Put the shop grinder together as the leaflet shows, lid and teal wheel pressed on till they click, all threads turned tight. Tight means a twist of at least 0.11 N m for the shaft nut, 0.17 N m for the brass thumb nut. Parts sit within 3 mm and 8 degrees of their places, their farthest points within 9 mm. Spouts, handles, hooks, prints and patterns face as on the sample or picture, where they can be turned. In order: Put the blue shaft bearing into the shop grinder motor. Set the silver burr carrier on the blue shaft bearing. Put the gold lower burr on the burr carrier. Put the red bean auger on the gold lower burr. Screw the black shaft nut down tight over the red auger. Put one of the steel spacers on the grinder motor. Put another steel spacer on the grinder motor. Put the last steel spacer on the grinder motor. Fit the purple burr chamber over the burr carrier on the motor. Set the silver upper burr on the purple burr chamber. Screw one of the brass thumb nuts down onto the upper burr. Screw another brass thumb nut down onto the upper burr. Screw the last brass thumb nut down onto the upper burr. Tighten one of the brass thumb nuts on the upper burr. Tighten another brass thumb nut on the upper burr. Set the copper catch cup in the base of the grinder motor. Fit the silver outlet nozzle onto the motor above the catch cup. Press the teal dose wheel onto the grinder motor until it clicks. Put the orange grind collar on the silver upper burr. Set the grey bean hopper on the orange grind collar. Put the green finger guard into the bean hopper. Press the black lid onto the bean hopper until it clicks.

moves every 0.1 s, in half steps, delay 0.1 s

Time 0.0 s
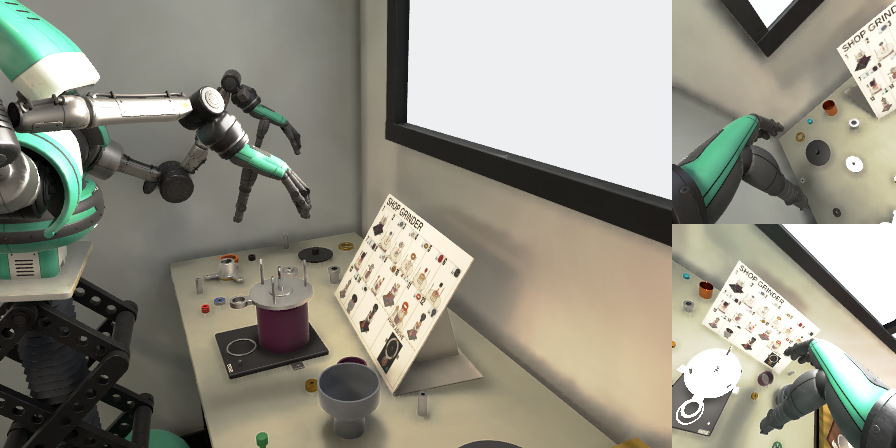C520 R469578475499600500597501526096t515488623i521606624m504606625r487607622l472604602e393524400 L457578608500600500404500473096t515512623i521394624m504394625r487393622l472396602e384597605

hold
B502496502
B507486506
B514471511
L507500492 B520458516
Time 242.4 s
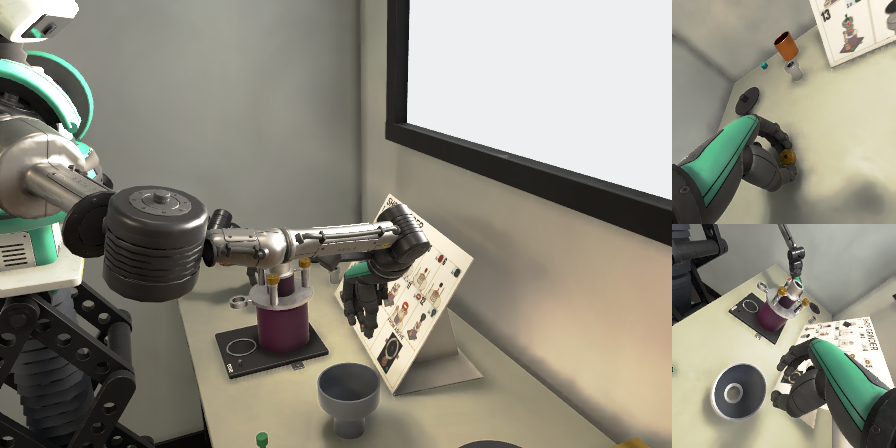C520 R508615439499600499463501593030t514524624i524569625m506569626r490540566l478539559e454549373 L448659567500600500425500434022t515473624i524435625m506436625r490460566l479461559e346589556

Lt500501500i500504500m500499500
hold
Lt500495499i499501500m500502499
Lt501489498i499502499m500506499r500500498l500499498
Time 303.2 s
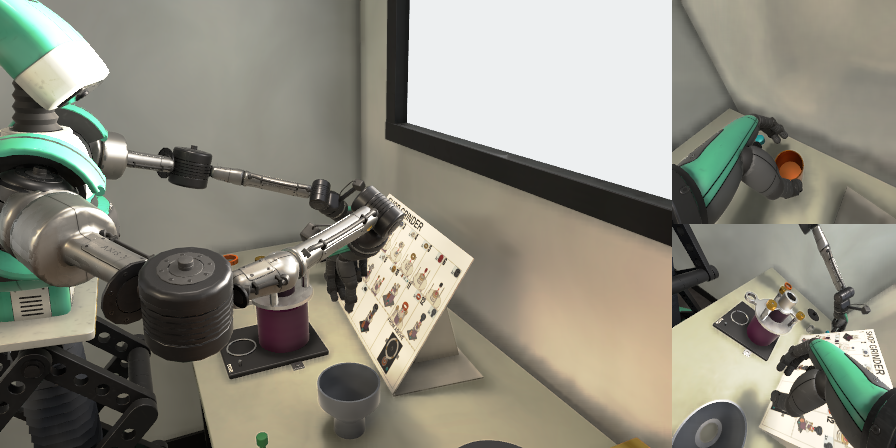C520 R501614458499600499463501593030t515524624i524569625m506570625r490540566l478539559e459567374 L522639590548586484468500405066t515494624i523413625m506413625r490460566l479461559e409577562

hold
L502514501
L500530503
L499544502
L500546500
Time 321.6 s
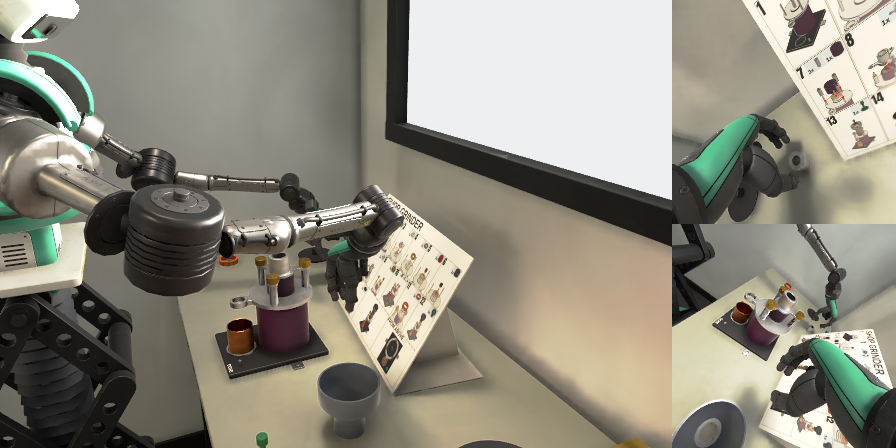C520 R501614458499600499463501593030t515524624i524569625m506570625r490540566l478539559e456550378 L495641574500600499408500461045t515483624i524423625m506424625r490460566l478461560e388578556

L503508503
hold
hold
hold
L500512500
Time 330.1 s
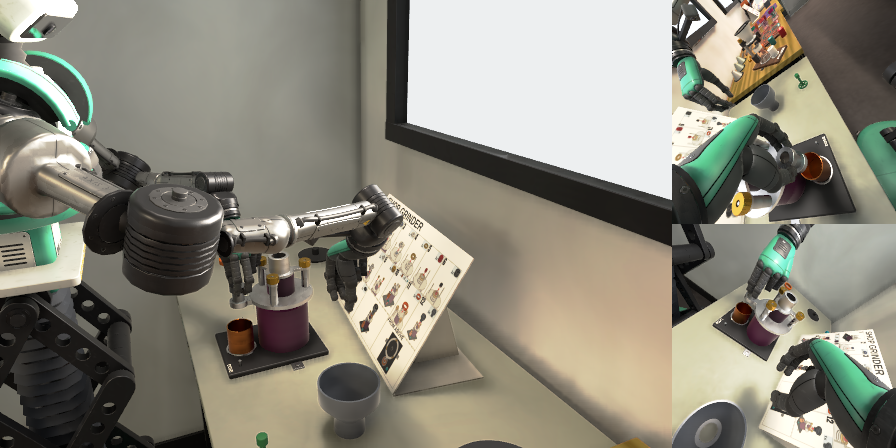C520 R501613458499600499463501593030t515524624i524569625m506570625r490540566l478539559e456550378 L447623493501600500444500583026t515475624i523435625m506433625r490457556l478458551e368581564

L499522502
L499522502
L499522502
L499522502
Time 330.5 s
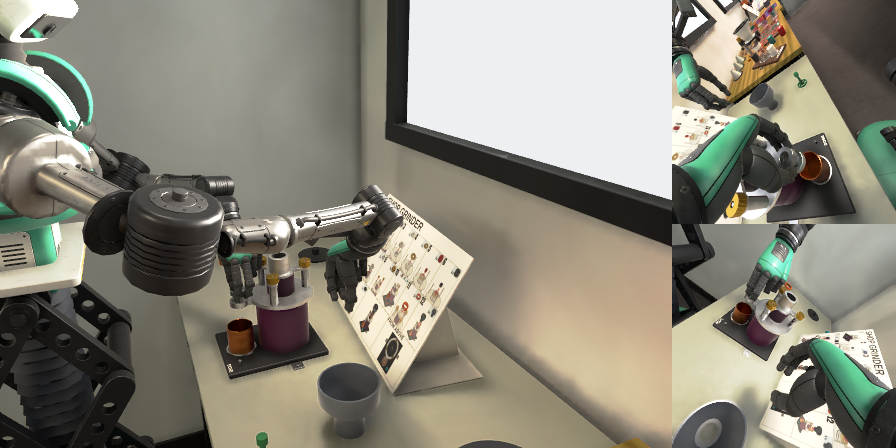C520 R501614458499600499463501593030t515524624i524569625m506570625r490540566l478539559e456550378 L447625493501600500444500583026t515475624i523435625m506433625r490457556l478458551e368582563

L497520500
hold
L499512502
hold
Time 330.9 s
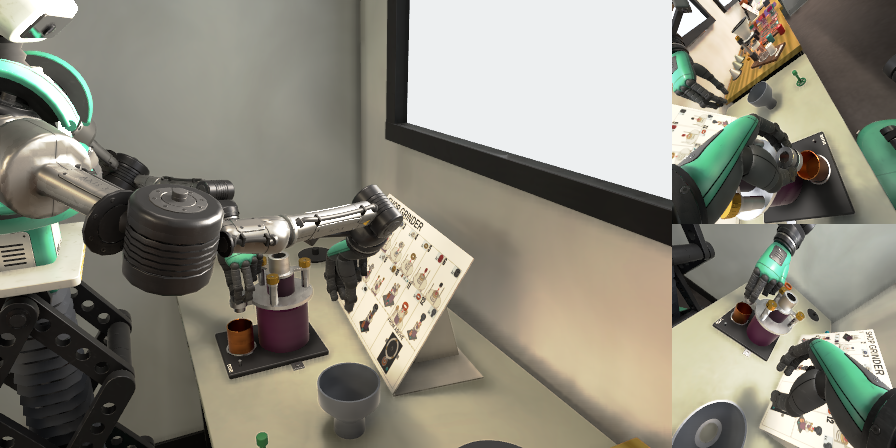C520 R501614458499600499463501593030t515524624i524569625m506570625r490540566l478539559e456550378 L447627493501600500444500583026t515475624i523435625m506433624r490457556l478458551e367582563

hold
L500500500500500500500
hold
hold
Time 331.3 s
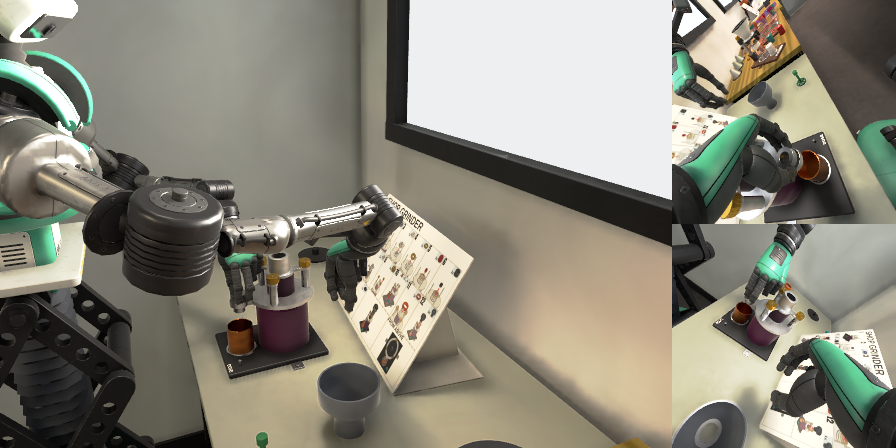C520 R501614458499600499463501593030t515524624i524569625m506570625r490540566l478539559e456550378 L447627493501600500444500583026t515475624i523435625m506433625r490457556l478458551e367582563

hold
L500500500
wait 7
L500504500500498500500t502482495i499507498m500507497
L499508502t501492498i500503499m500503499
L499508502t500501500i500499500m500499500
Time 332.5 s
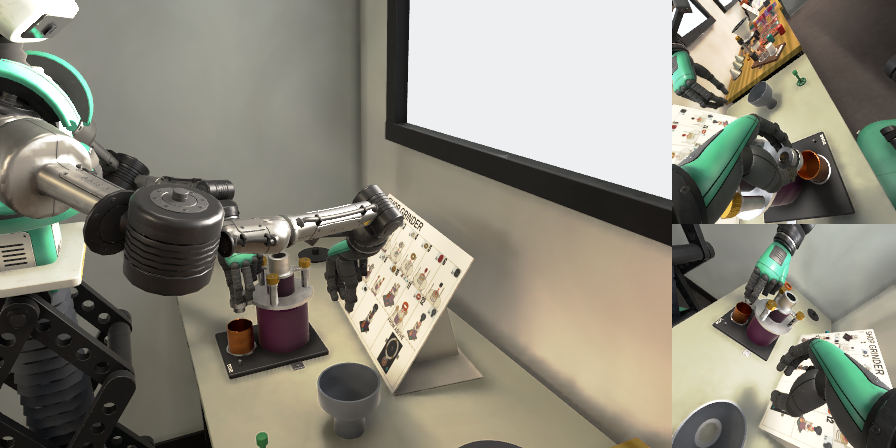C520 R501614458499600499463501593030t515524624i524569625m506570625r490540566l478539559e456550378 L447627493501600500443500582026t515475624i523435625m506433625r490457556l478458551e367582563

Li500499500
Lt500502500i500498500m500499500
L500500500t500502500i500498500m500498500
L500488500t500504500i500496500m500496500
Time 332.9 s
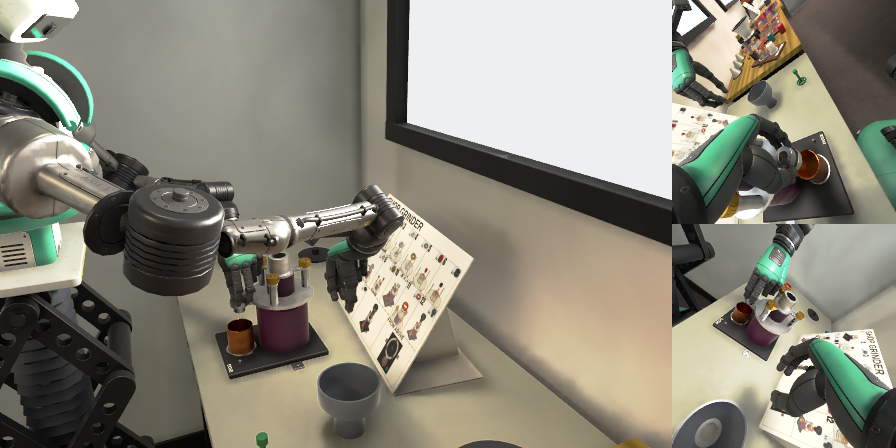C520 R501614457499600499463501593030t515524624i524569625m506570625r490540566l478539559e456550378 L447628493501600500443500582030t515477624i524433625m506431625r490457556l478458551e367582563

L500476500t501492499i500502500m500502500r500503510l501503509
L502468501t501490499m500504500r500503509l501503508
L502470501t501489498i499505499m500505499r500501506l501501506
L500480500500498500500m500504499l500499500
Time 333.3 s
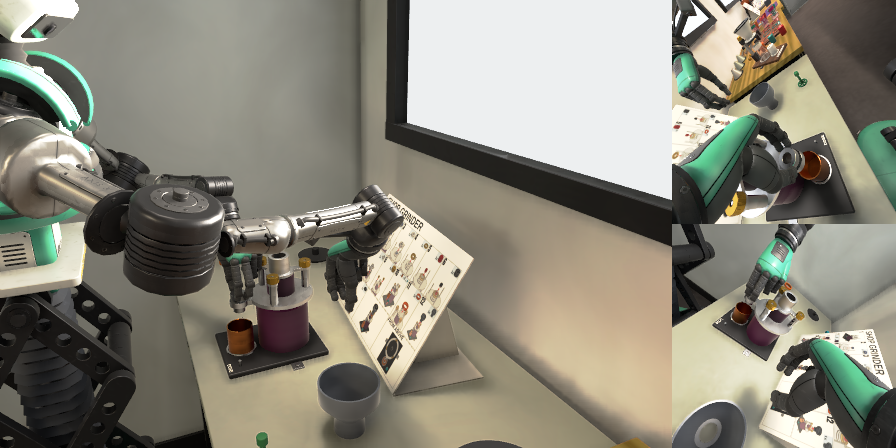C520 R501614458499600499463501593030t515524624i524569625m506570625r490540566l478539559e456550378 L447624493501600500443500582028t515474624i524432625m506431625r490460563l479461557e367581564

L500492500i500502500
L500498500500496500500t500498500i500502500m500502500l500500499
Lt499502502i501500501m500502501r500501503l500501502
L500500500500496500500i500502501m500502501
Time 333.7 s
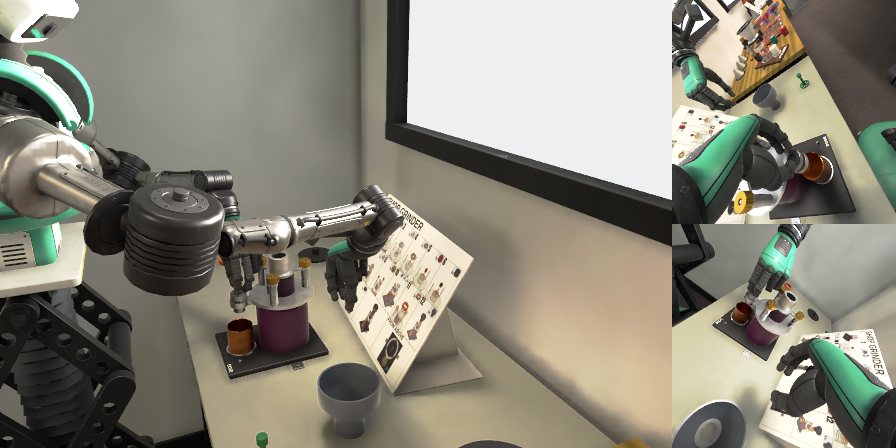C520 R501614458499600499463501593030t515524624i524569625m506570625r490540566l478539559e456550378 L447622493501600500442500581017t516467622i523436624m506435624r490459563l479460557e368581564

Lt499500502m500503501
L500500500500498500500t500497500i500504500m500504500
L498498499500498500500
L498498499500496500500t503475490i498513496m500512495r500499498l501500499
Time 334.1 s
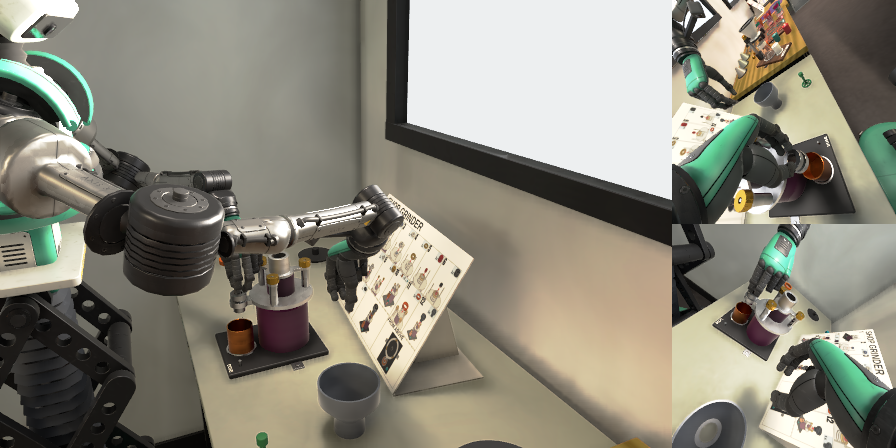C520 R501614458499600499463501593030t515524624i524569625m506570625r490540566l478539559e456550378 L447622493501600500440500580015t515468625i523438625m506438625r490460566l478461559e368581564

Lt500499500i500501500m500501500r500499500l501500500
Lt501492498i500504499m500504499r500500499
Lt501492497i500505498m500504499r500500497l500500497
Lt500501500i500501500m500501500r500501500l500500501
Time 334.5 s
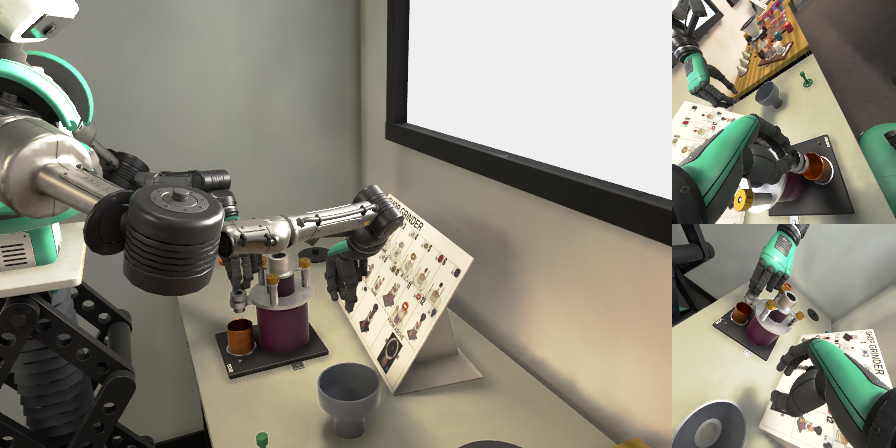C520 R501614458499600499463501593030t515524624i524569625m506570625r490540566l478539559e456550378 L447621493501600500439500579000t516459622i523443624m506443624r490459566l479461559e367581564

Lt499510503i501496502m500496502r500500501l500500501
L500502500
L500506500
L500510500500502500500
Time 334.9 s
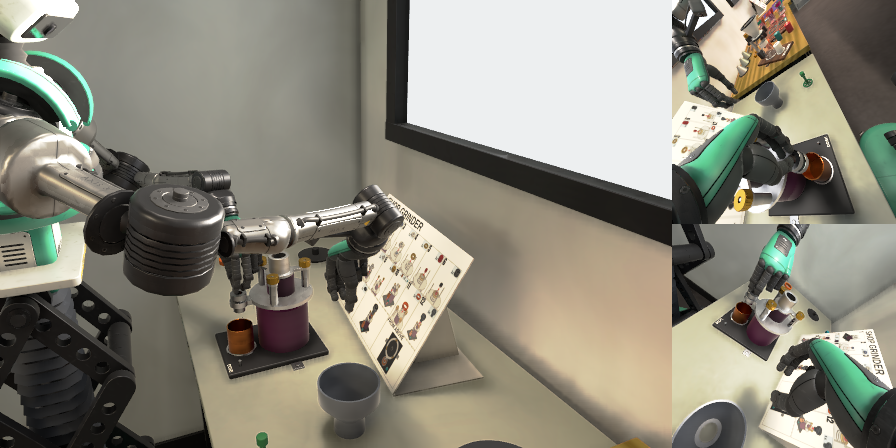C520 R501614458499600499463501593030t515524624i524569625m506570625r490540566l478539559e456550378 L447622493501600500439500579006t515463623i524442625m506442625r490460566l479461559e367581564

L499510502
L499512502500502500500
L499516502499502502500
L499518502
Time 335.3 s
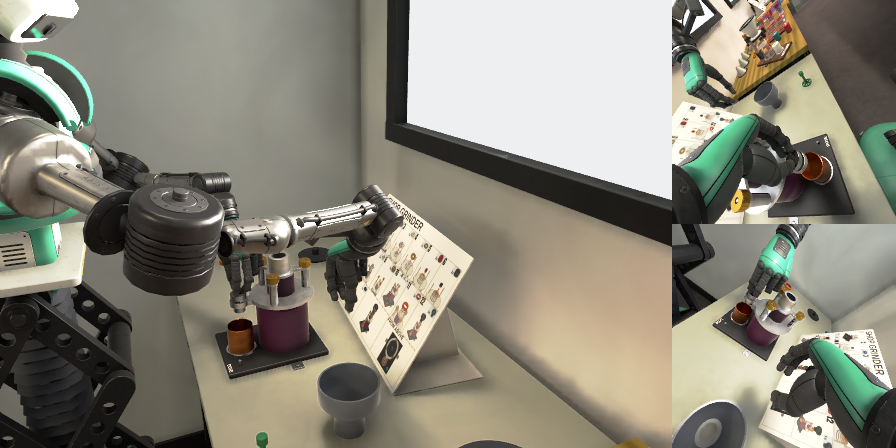C520 R501613458499600499463501593030t515524624i524569625m506570625r490540566l478539559e456550378 L447623493501600500440501580009t515465624i524442625m506442625r490460566l479461559e367581564

L500520503502502501500i499499500
L500522503502504501500m500499501
L499526502
L499532502502502501500t499500501
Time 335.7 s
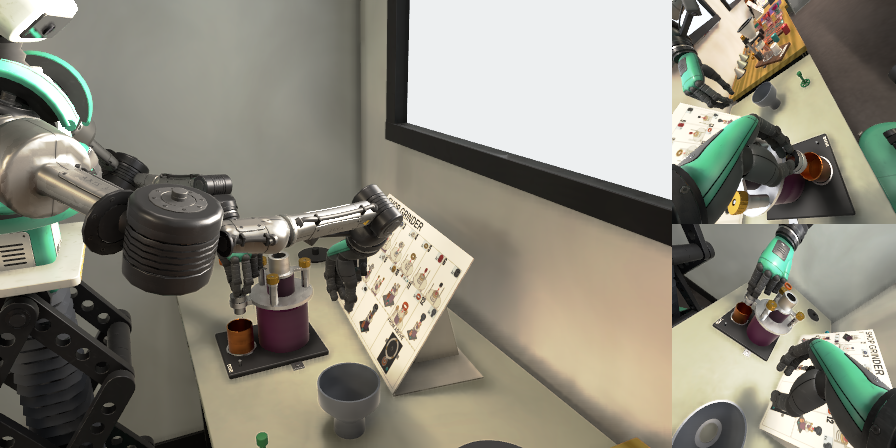C520 R501613458499600499463501593030t515524624i524569625m506570625r490540566l478539559e456550378 L447624493501600500441501581009t515465624i523442625m506442625r490460566l479461559e367581563

L499536502502502501500
Li501499500m501498500
L503502500499498502500
L502502501499496502500
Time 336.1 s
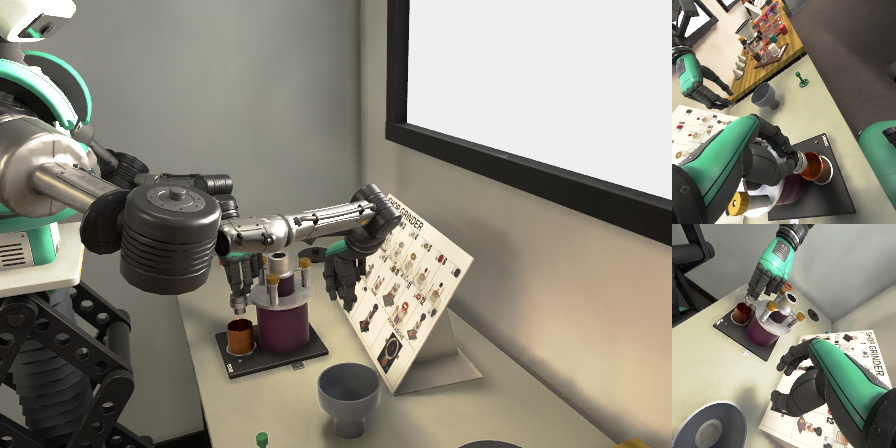C520 R500613458499600499463501593030t515524624i524569625m506570625r490540566l478539559e456550378 L447624493501600501442500582008t516465624i523441625m506441625r490460566l479461559e368581563

hold
Lm499501500
hold
hold
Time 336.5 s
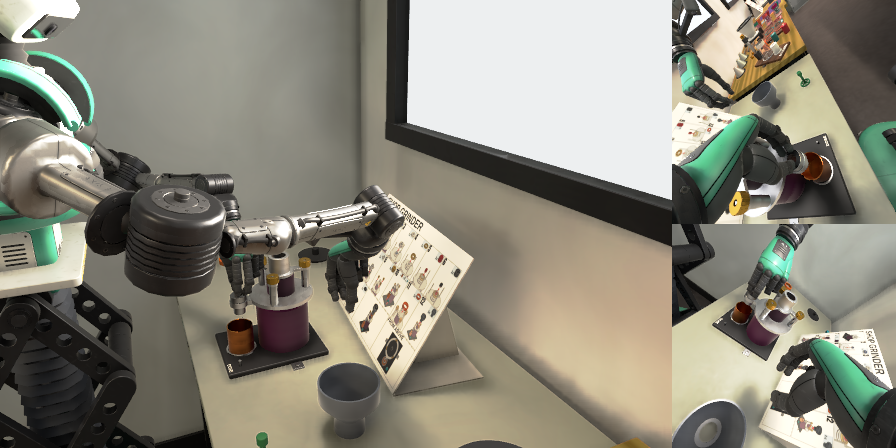C520 R501614458499600499463501593030t515524624i524569625m506570625r490540566l478539559e456550378 L447624493501600500441500581010t515465625i524441625m507440625r490460566l479461559e368582563

L499498502500502500500t500504499i500497500m500497500
L499492502500504500500t500506499i500496500m500496500
L502474504500504500500t500506499
L505456510t501503500
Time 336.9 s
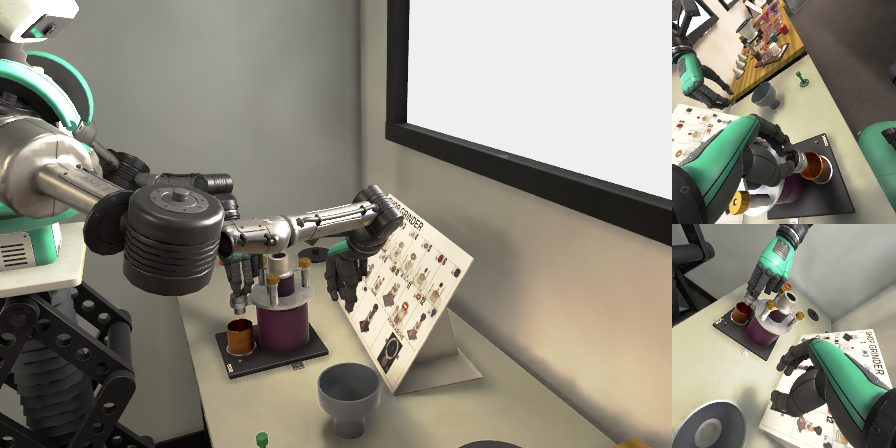C520 R501614458499600499463501593030t515524624i524569625m506570625r490540566l478539559e456550378 L447623493501600500442500582014t514467624i524439625m506439625r490460566l479461559e368581564

L518438526
L529428543
L541426559t500499500
L545438568
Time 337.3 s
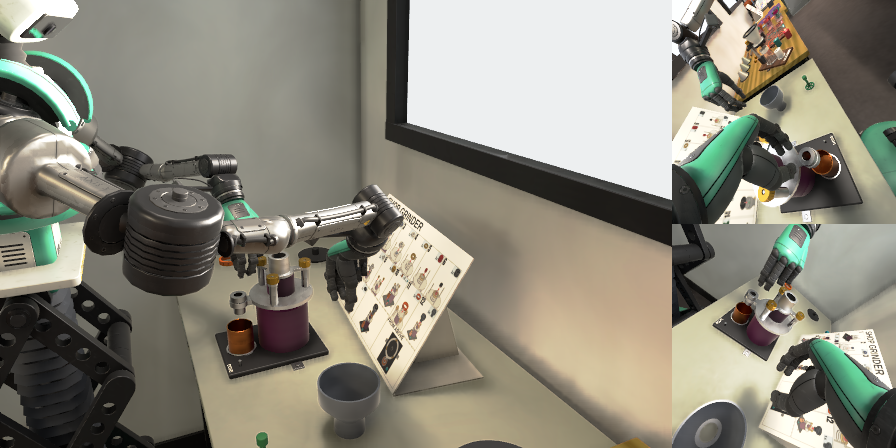C520 R501613457499600499463501593030t515524624i524569625m506570625r490540566l478539559e456550378 L450612498501600500443500582019t515471624i524437625m506437625r490460566l479461559e371577567

L550468574
L551496578
L556522582
L559534588
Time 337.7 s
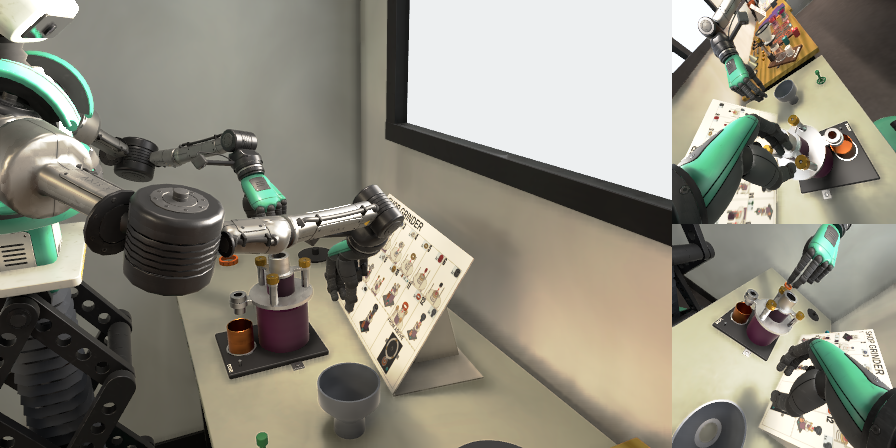C520 R501614458499600499463501593030t515524624i524569625m506570625r490540566l478539559e456550378 L460604512501600500443500582018t515470624i524437625m506437625r490460566l479461559e374572569

L561542589
L561542589
L559542585
L556540582
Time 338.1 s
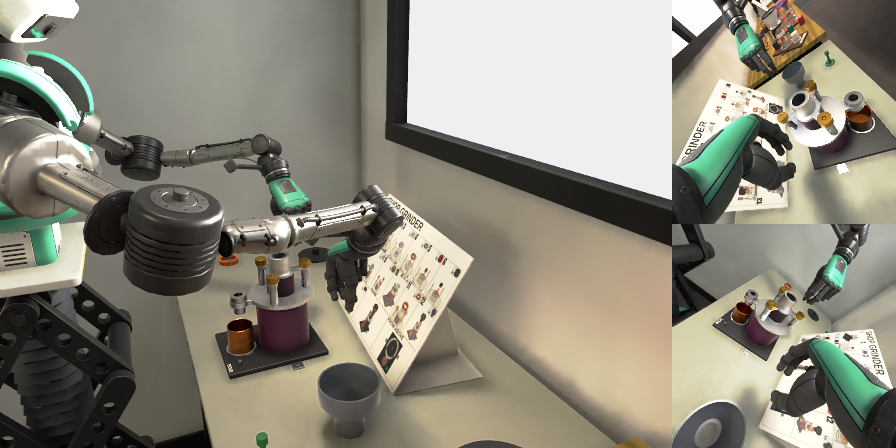C520 R501614458499600499463501593030t515524624i524569625m506570625r490540566l478539559e456550378 L472612530500600500443500582018t515470624i524437625m506437625r490460566l479461559e379572568

L548538570
L538534557
L526528538
L516520524
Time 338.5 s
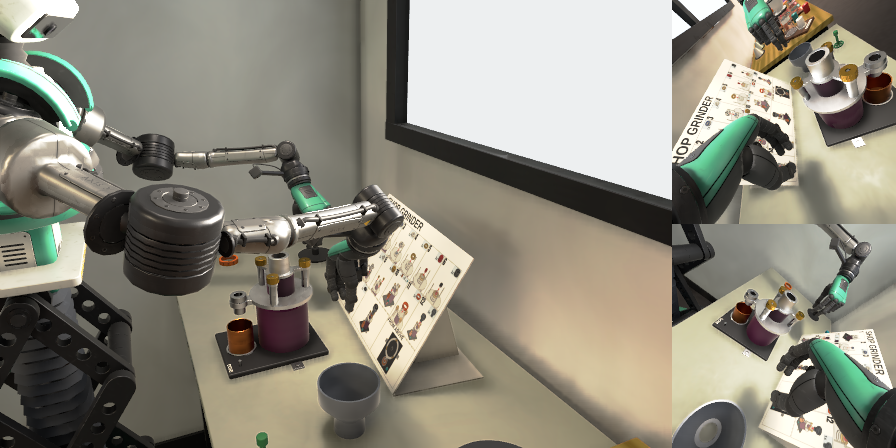C520 R501614458499600499463501593030t515524624i524569625m506570625r490540566l478539559e456550378 L482620545500600499443501582018t515470624i524437625m506437625r490460566l479461559e388570564

L506512511
hold
hold
hold
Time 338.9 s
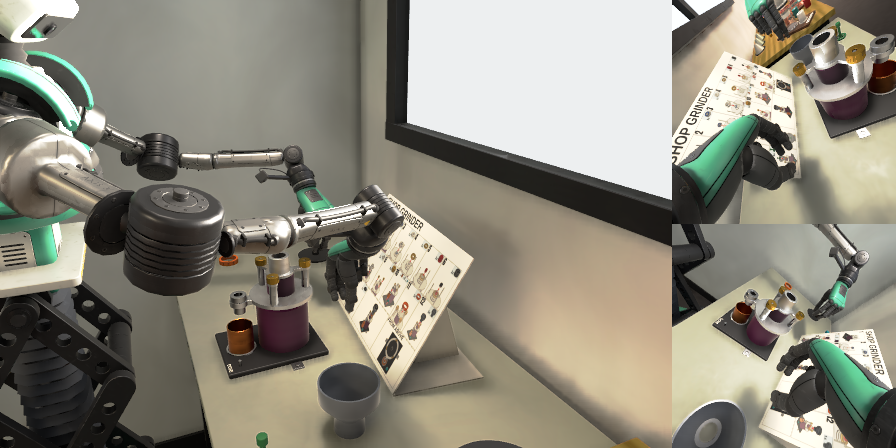C520 R501614458499600499463501593030t515524624i524569625m506570625r490540566l478539559e456550378 L484623548501600500443501582018t515470624i524437625m506437625r490460566l479461559e390570562

hold
L500498500
hold
Re500506497 Le502504504
R500498500e501510496 Le501510508
Re502514494 Le501514508
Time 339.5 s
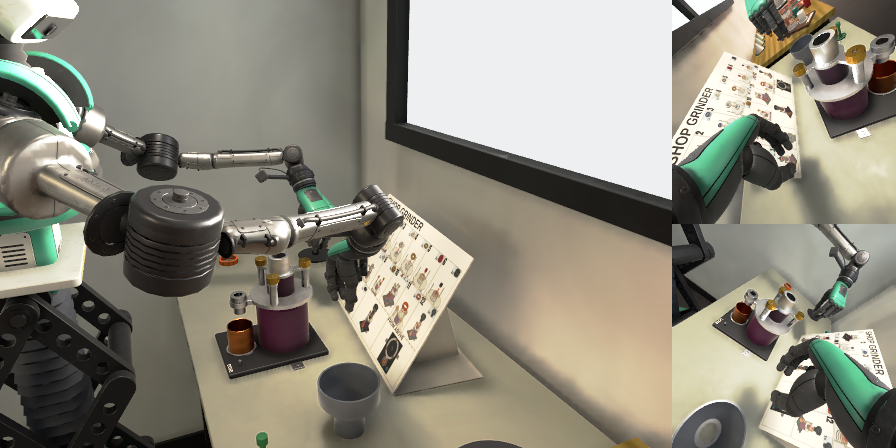C520 R501614458499600499463501593030t515524624i524569625m506570625r490540566l478539559e456551378 L484623548501600500443500582018t515470624i524437625m506437625r490460566l479461559e390570563

R500496500e502512494 Le501516508
Re502514494 Le501518508
Re504518493 L500498500e501522511
Re504522493 L500496500e501524511
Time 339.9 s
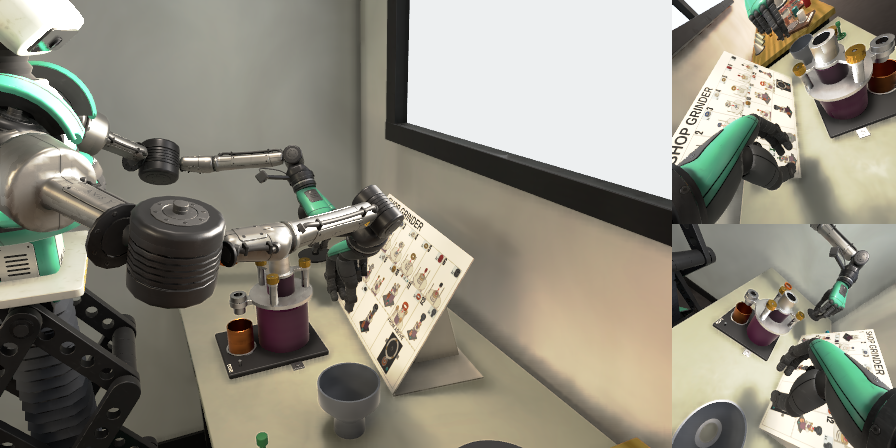C520 R501614458499600499463501593030t515524624i524569625m506570625r490540566l478539559e457553377 L484623548501600500443500582018t515470624i524437625m506437625r490460566l479461559e390573564

Re504524493 Le501528511
Re504524493 Le502528513
Re505526491 Le504530514
Re507528492 Le504532514
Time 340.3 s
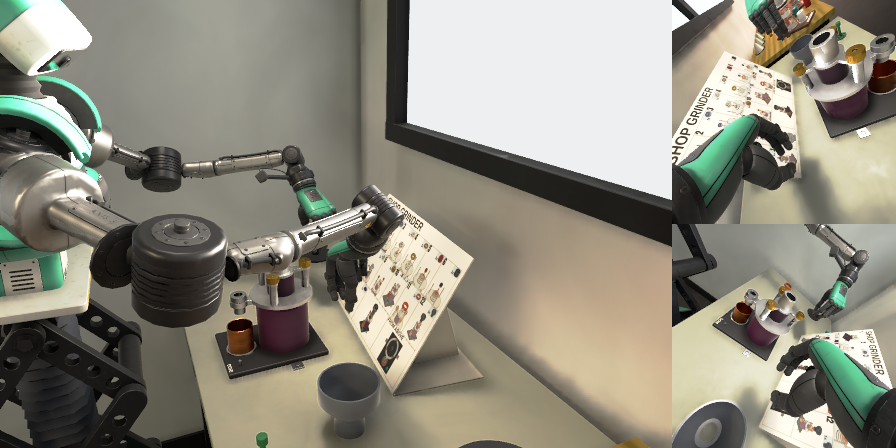C520 R501614458499600499463501593030t515524624i524569625m506570625r490540566l478539559e458558376 L484623548501600500443500582018t515470624i524437625m506437625r490460566l479461559e390579567

R498496499e507530492 Le504534514
Re507532492 L500496500e505532515
Re508532494 Le507534514
Re507532495 Le507534514
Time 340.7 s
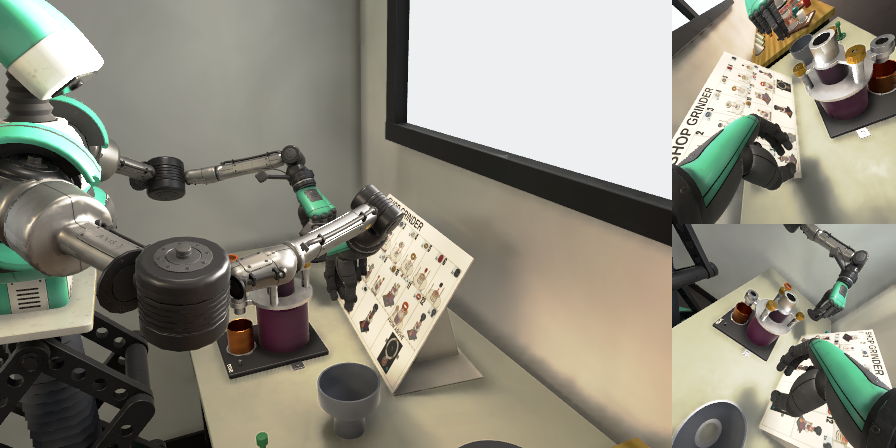C520 R501613458499600499463501593030t515524624i524569625m506570625r490540566l478539559e459564374 L484622548501600500443500582018t515470624i524437625m506437625r490460566l479461559e390586570

Re508532497 Le508534512
Re508532497 Le510532513
Re508532497 Le510532513
Re508532497 Le510532513
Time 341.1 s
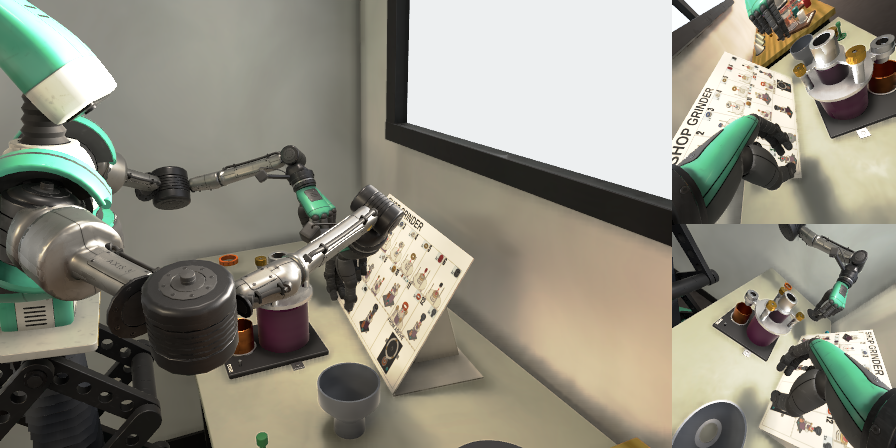C520 R501613458499600499463500593030t515524624i524569625m506570625r490540566l478539559e460571373 L484622548501600500443500582018t515470624i524437625m506437625r490460566l479461559e392592573

Re510532498 Le512532513
Re510534498 Le514534512
R498500499e511536499 Le514534512
Re511536499 Le514534512
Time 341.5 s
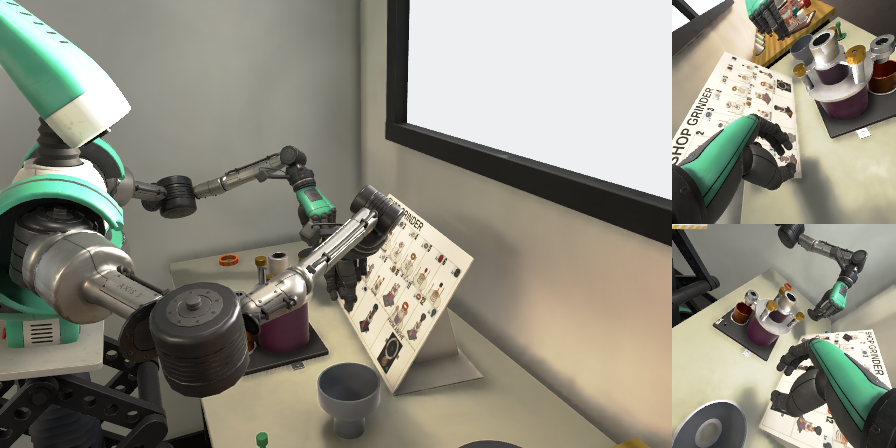C520 R501613458499600499463500593030t515524624i524569625m506570625r490540566l478539559e462577373 L484622548501600500443500582018t515470624i524437625m506437625r490460566l479461559e394599575

Re513536500 Le516534512
Re514536502 Le516536512
Re514538502 Le519536511
R499500502e516538503 Le519536511
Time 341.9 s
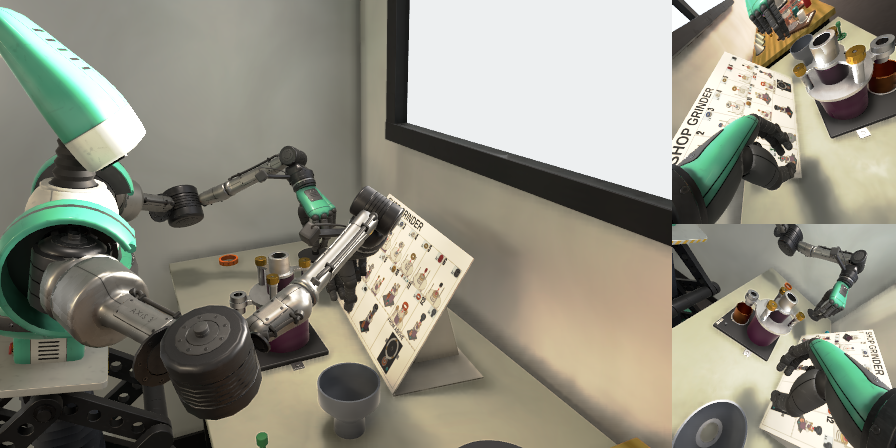C520 R501613457499600499463500593030t515524624i524569625m506570625r490540566l478539559e464585373 L484622548501600500443500582018t515470624i524437625m506437625r490460566l479461559e396607578

Re516538503 Le522536511
Re517540504 L500500500e522536511
R498500499e518542507 Le522536511
Re516536506 L500500500e521532510
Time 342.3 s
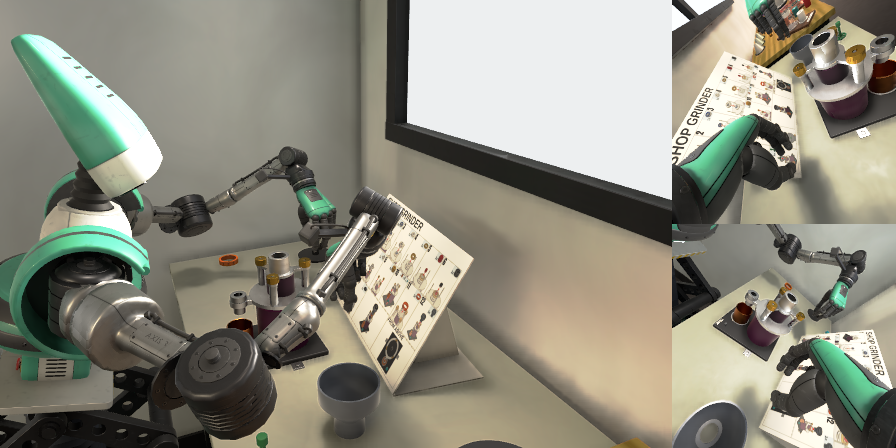C520 R501613458499600499463500593030t515524624i524569625m506570625r490540566l478539559e468593373 L484622548501600500443500582018t515470624i524437625m506437625r490460566l479461559e400614580

R500502500e513530506 Le518526507
Re512524505 Le516520506
Re510520506 Le515518505
Re509518505 L500504500499502502500e513516503
